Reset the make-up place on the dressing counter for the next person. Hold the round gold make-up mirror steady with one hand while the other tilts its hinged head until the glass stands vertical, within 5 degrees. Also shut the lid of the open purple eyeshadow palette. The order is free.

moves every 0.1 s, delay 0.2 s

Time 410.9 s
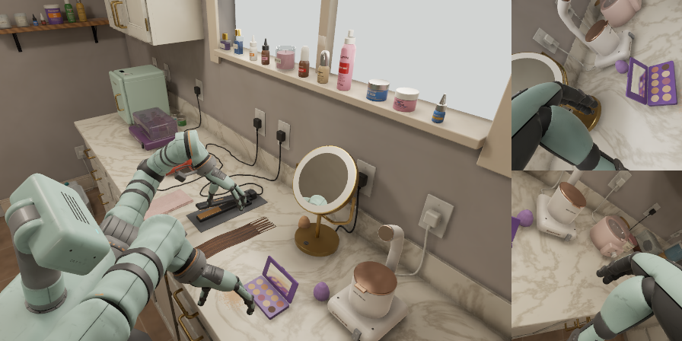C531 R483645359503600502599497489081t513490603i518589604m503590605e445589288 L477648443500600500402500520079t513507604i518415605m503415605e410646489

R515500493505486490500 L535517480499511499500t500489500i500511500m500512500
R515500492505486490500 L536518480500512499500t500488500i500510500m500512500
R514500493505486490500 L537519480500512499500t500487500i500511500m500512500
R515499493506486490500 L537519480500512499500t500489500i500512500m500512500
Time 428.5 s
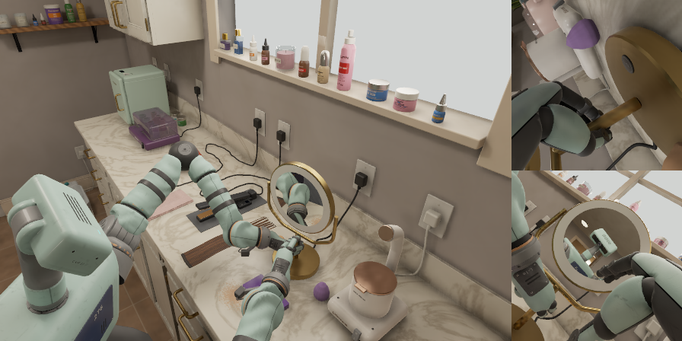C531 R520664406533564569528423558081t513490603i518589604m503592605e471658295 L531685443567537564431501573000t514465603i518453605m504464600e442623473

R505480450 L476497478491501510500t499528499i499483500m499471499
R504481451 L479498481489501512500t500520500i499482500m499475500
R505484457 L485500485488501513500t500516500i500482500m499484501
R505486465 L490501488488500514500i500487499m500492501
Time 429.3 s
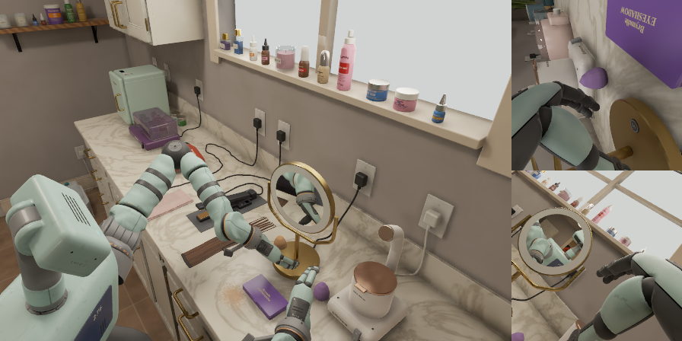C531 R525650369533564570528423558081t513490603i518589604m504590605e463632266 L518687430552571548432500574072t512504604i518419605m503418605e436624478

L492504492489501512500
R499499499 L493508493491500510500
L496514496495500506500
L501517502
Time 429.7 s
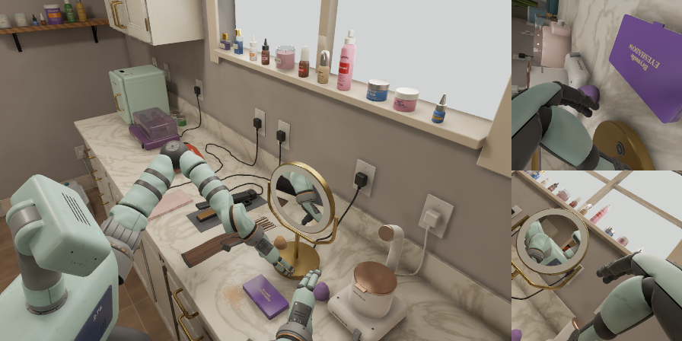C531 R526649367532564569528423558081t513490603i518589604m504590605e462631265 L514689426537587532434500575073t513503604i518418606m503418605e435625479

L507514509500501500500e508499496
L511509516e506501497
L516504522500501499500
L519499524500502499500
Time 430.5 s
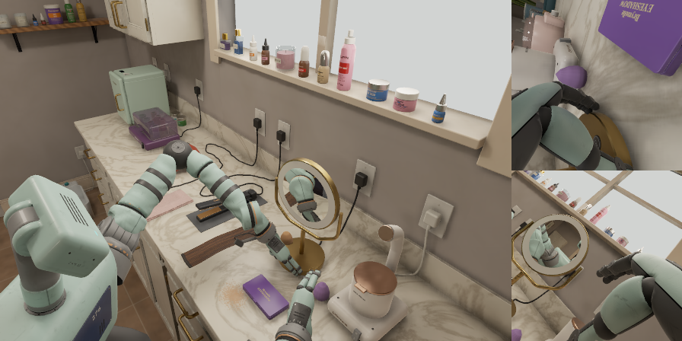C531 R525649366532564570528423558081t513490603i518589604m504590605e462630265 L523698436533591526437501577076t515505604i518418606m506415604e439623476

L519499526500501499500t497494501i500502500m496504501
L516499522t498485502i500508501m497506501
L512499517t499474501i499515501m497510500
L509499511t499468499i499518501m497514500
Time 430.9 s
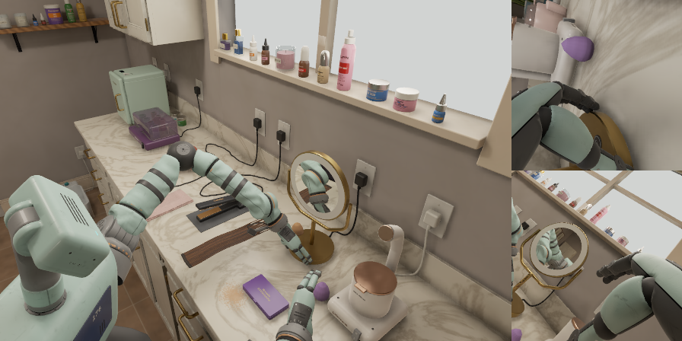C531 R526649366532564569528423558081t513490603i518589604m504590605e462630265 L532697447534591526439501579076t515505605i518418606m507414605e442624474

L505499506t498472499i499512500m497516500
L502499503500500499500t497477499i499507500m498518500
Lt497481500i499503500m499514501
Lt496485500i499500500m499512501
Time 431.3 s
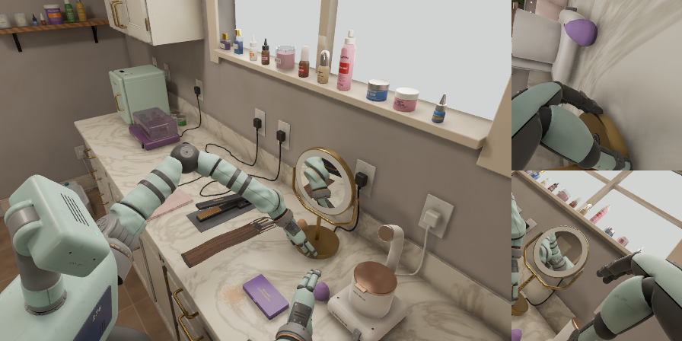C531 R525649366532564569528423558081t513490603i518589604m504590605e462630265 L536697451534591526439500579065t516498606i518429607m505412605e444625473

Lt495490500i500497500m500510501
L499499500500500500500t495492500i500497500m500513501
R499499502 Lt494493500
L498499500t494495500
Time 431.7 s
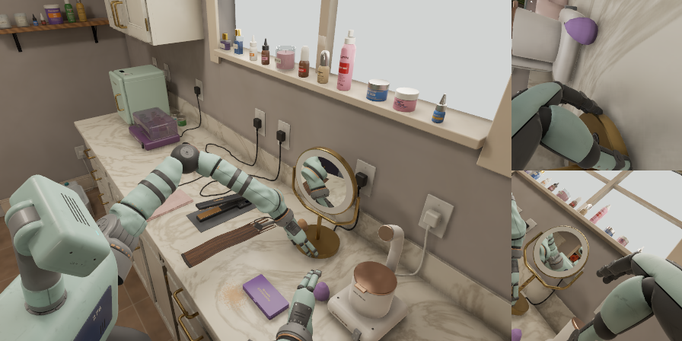C531 R526650366532564569528423558081t513490603i518589604m504590605e462630265 L536697452534590526439500579065t516497606i518428607m505411605e444625473

R499499501 Lm500512500
Li500501500
R499499500
Lt495494500i500499500m500508501
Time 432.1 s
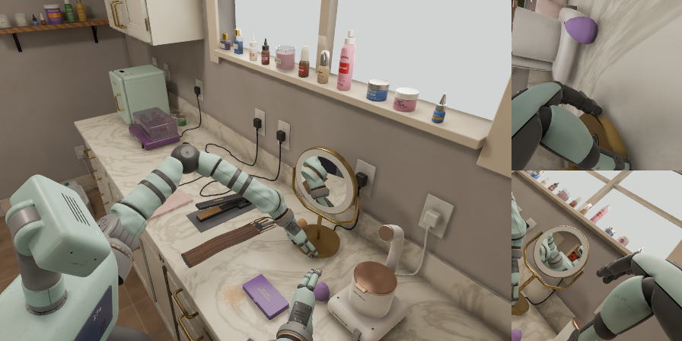C531 R526650367532564569528423558081t513490603i518589604m504590605e462631265 L536698452534590526439500579066t515499605i518426607m505414605e444625473

L494494496t498497500i500499500m500504501
L486487490t501500500m500499500
L479476485t502502500i500499500
L475464481t501509499i500491499m499493499
L476458481t499511498i500487498m499495500
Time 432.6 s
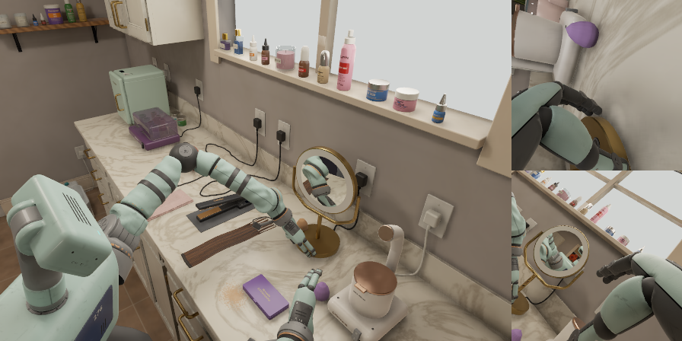C531 R526650367532564569528423558081t513490603i518589604m504590605e463631265 L534696450534590526439500579063t513497605i518426607m505417605e441625475

L481460485i500489498m499497500
L486467490t499506499i500493499
L489475492
L493483494
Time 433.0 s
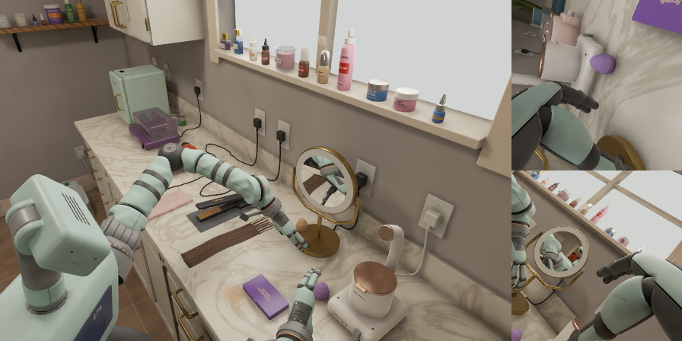C531 R526650367532564569528423558081t513490603i518589604m504590605e462631265 L525680443535590526439501579080t514507604i518414605m504410605e431629481

hold
hold
hold
Li500498499
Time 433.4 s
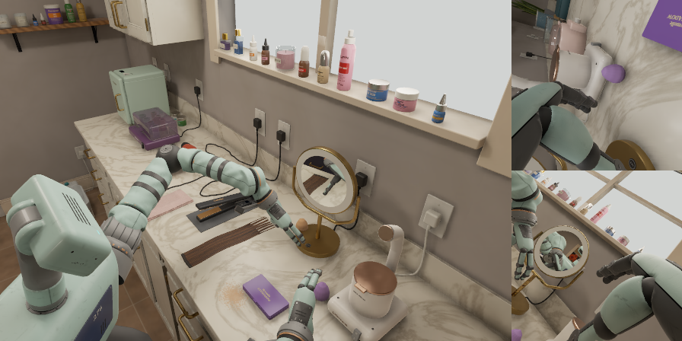C531 R526650367532564569528423558081t513490603i518589604m504590605e463631265 L522673441534590526439500579080t513510603i518413605m504410605e429630483

hold
L498498499
hold
hold
hold
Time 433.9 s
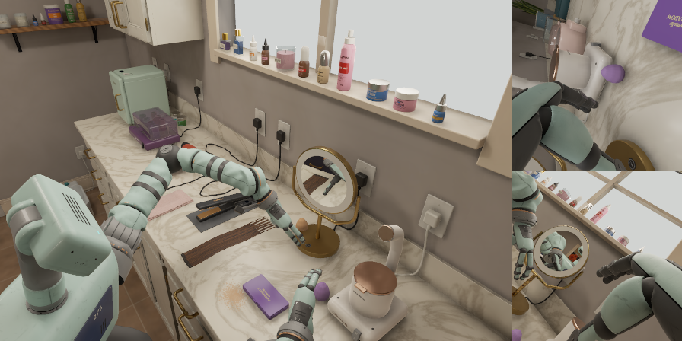C531 R526650367532564569528423558081t513490603i518589604m504590605e462631265 L522673441534590526439500579080t513511603i518414605m504410605e429630483

hold
hold
hold
hold
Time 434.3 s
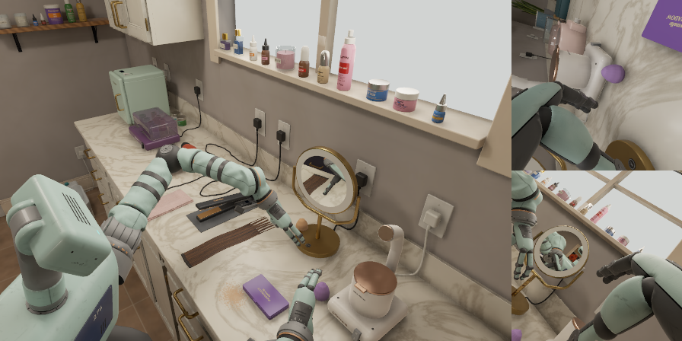C531 R526650367532564569528423558081t513490603i518589604m504590605e462631265 L522673441534590526439500579080t513511603i518414605m504410605e429630483

hold
hold
hold
hold
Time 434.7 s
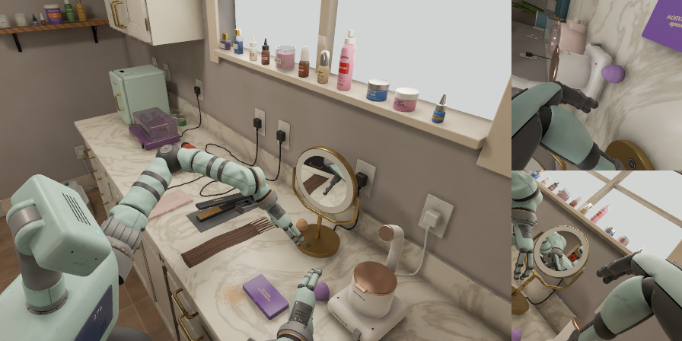C531 R526650367532564569528423558081t513490603i518589604m504590605e462631265 L522673441534590526439500579080t513511603i518414605m504410605e429630483

done
